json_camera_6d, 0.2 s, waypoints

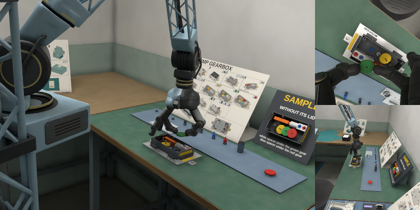R 84 102 1277, -4 95 32, -93 -16 34, 26, tips 0 -27 158, 30 100 175, 0 22 160, -30 95 176. Camera 579, 5 -95 -32
{"arm": {"position": [0.084, 0.102, 1.277], "rotation": [-0.374, 0.284, -0.883, -0.927, -0.158, 0.341], "gripper": 0.026, "thumb": [0.000, -0.027, 0.158], "index": [0.030, 0.100, 0.175], "middle": [0.000, 0.022, 0.160], "ring": [-0.030, 0.095, 0.176]}}

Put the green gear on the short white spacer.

{"arm": {"position": [0.047, 0.119, 1.283], "rotation": [-0.332, 0.291, -0.897, -0.942, -0.154, 0.299], "gripper": 0.012, "thumb": [0.000, -0.022, 0.156], "index": [0.030, 0.096, 0.175], "middle": [0.000, 0.014, 0.157], "ring": [-0.030, 0.094, 0.177]}}
